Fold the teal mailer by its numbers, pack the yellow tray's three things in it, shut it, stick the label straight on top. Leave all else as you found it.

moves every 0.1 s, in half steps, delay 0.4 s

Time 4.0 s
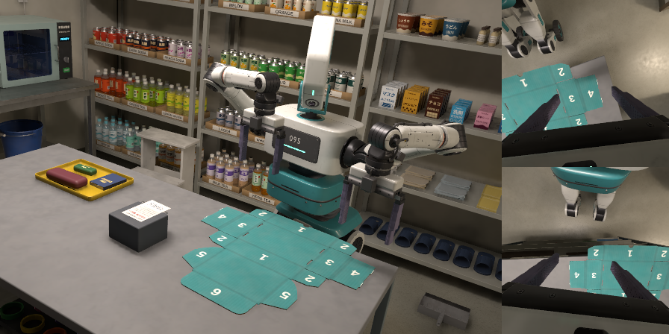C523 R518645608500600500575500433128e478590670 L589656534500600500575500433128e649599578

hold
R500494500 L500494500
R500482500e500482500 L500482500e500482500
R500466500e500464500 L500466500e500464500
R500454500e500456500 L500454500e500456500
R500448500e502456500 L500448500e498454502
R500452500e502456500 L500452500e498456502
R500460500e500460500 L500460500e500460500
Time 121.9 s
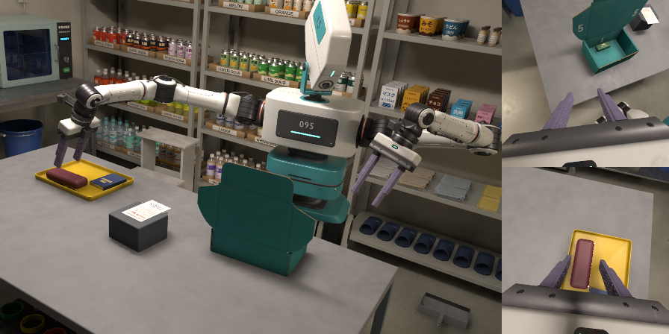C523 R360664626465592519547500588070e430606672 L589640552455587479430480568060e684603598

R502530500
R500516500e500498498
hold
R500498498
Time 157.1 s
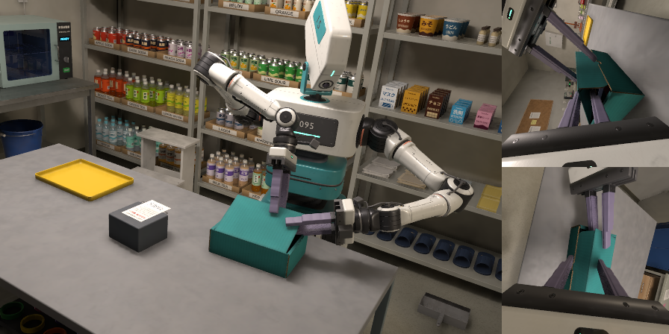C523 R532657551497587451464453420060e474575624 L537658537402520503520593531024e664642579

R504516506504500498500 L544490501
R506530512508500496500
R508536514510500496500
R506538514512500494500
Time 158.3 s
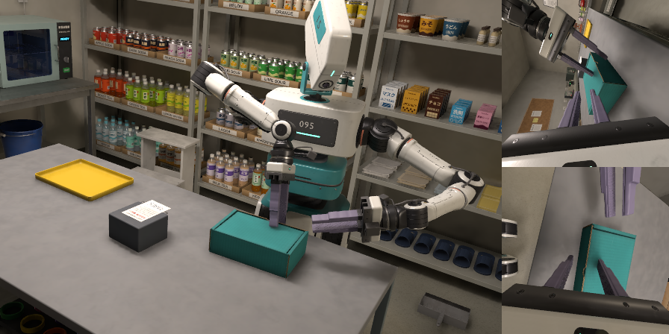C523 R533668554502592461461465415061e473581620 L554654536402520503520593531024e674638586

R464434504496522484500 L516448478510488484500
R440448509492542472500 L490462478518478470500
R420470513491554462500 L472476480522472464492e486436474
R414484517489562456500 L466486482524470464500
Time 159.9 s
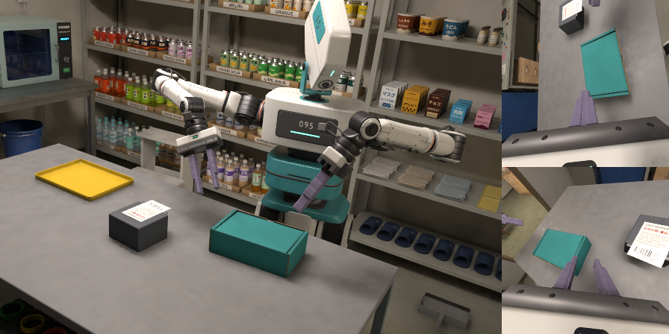C523 R477650567531570436418554520041e430604681 L541640525447583480538543582000e644601567

R450494513510524464500
R486498504502508488500
R502500498500500500500
hold
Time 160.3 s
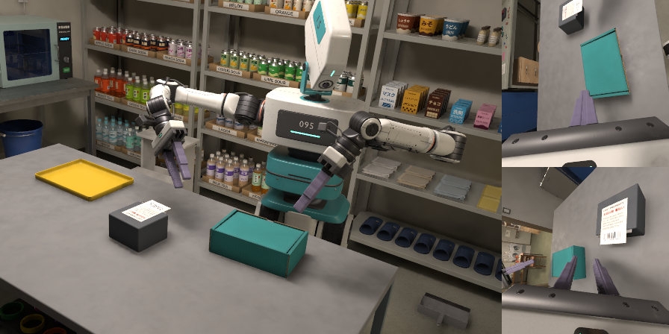C523 R459648572542560432463580547041e430614693 L541640525447582480538544582000e644601567

hold
hold
hold
R500520496484500490500
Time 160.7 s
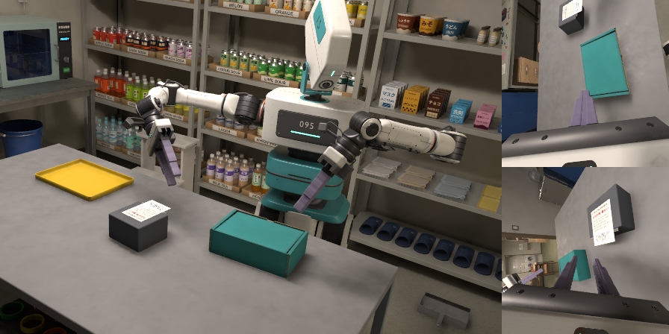C523 R457648572543559431469581550041e430615694 L541640525447582480538544582000e644601567

R500540494470498480500
R498546496466498478500
R496542496466500480500
R494540494468500482500
R488538488472500482500
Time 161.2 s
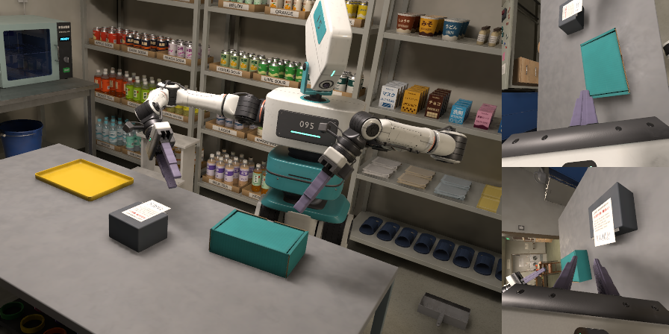C523 R457651572546551428473586543041e430616695 L541640525447582480537544582000e644601567

R482526476480500488500
R478510470
R478500468
R478500468500502500460
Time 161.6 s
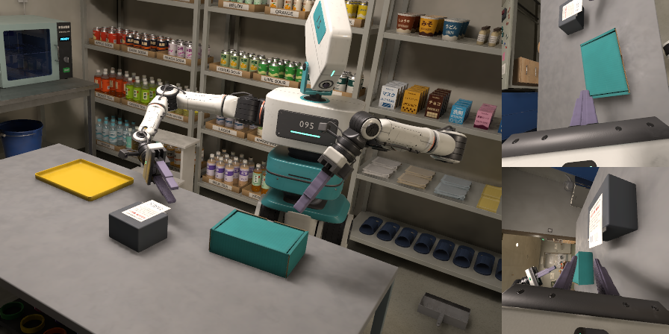C523 R456660571553525419487597521041e431620697 L541640525447582480537544582000e644601567

R484502478
R494500490
hold
hold
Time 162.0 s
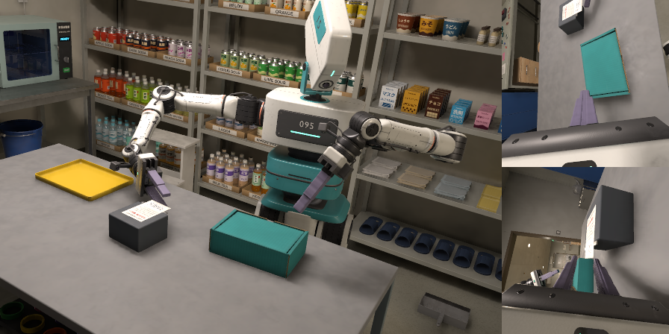C523 R451663563553517417491598515041e429619686 L541640525447582480537544582000e644601567

hold
hold
hold
hold
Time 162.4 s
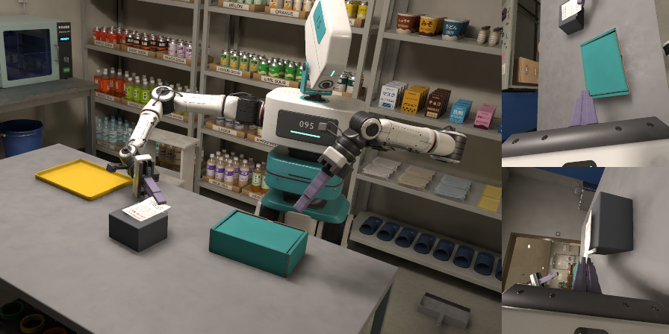C523 R450663562553517417491598515000e429619685 L541640525447582480538544582000e644601567

R500492500
R500484500
R498476498
R496474496
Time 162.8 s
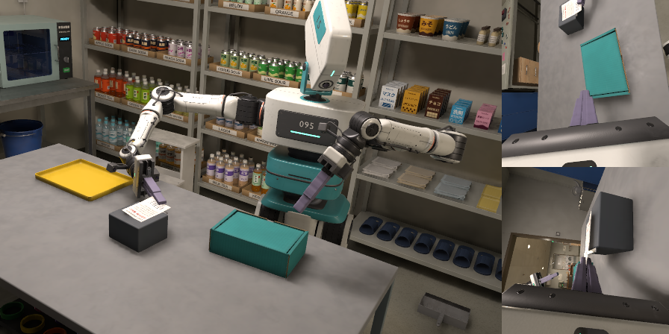C523 R450663562553517417491598515000e429619685 L541640525447582480538544582000e644601567

R494470492
R492466486
R490462484
R488462482
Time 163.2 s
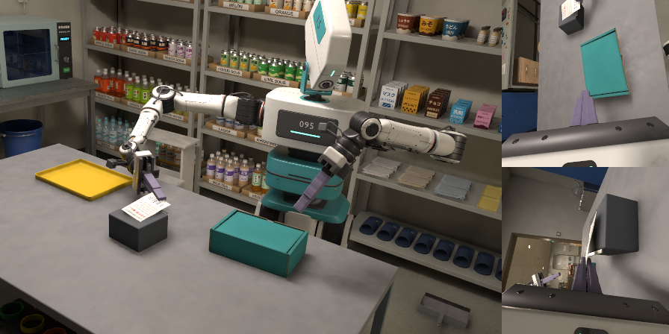C523 R450659562553517417491598515000e429619686 L541640525447582480538544582000e644601567

R486458480
R486458480
R488458482
R490464486498500500500
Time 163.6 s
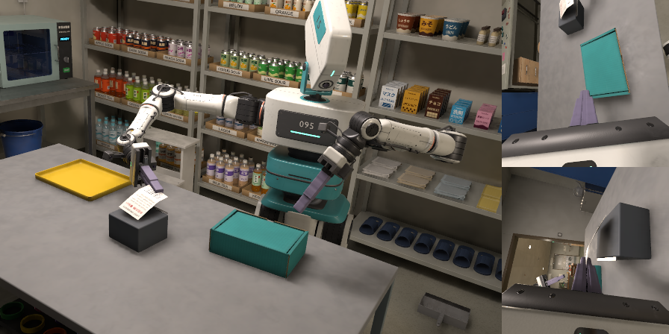C523 R448650558553518417491598515000e429617684 L541640525447582480538544582000e644601567

R494476490
hold
hold
hold
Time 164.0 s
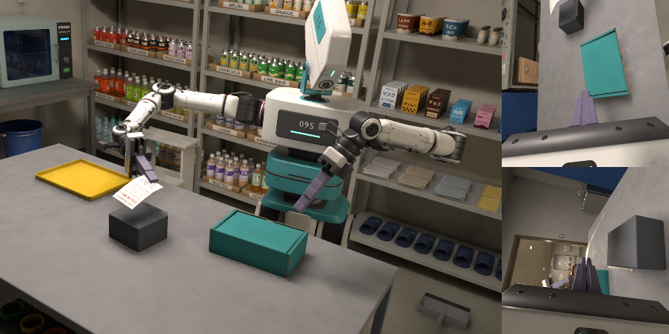C523 R445642555553517417491598515000e429615682 L541640525447582480538544582000e644601567

R546500501500498500500 L472502504496496494500
R596502497500494500500 L444502505492492488500
R614502498500492500500 L432500509490492486500
R612504498500494500500 L434500507490492488500
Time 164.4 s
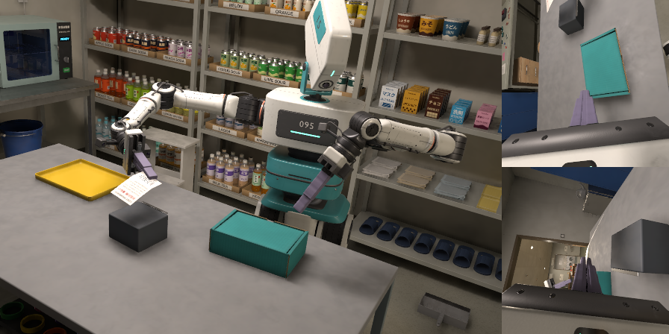C523 R445640554553517417491599514000e429614681 L541640525447582480538544582000e644601567

R614502498500494500500 L436502507488492488500
R614500498500492500500 L440500507490494488500
R612502500500492500500 L464500506494496492500
R612502498500492500500e503492460 L488500502
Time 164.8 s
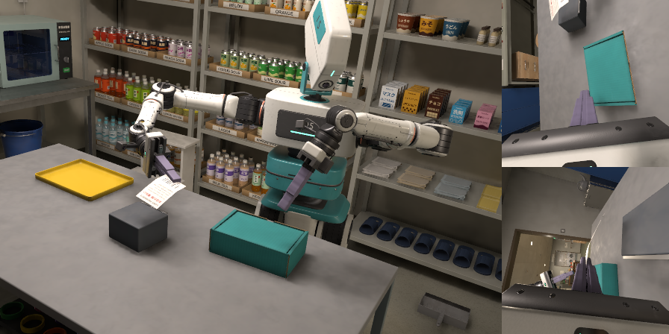C523 R467641553557517419490599514000e429614681 L528640527456585472537545581000e629596565

R614500498500494500500
R612502498500494500500
R610502500500494500500
R610504498500492500500
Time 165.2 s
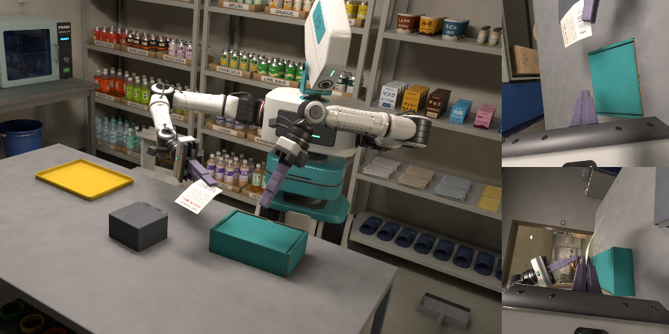C523 R492641552561517423489599513000e429614675 L520640528462586467537547580000e618593566

R598512497
R580524499500496500500
R546536501
R514542500
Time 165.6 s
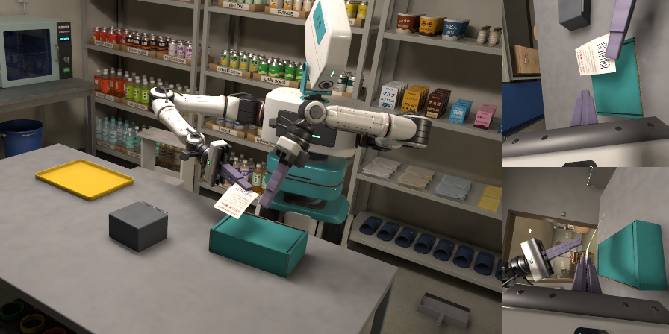C523 R517641552565517426488598513000e430616662 L520640528462586467537547580000e618593566

R498530500
hold
R500500500
hold
